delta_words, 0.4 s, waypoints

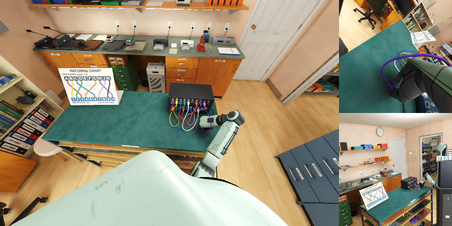R 247 725 424, 6 97 26, -97 0 23, 1, tips 20 42 149, 21 72 150, 8 54 80, -14 50 70. Base. Head 59 52. Camera 1606, 0 79 62, 100 0 0

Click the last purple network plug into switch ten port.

R right 0 cw 1 open 3t500498500i499503500m501500499r500500500 B500500500
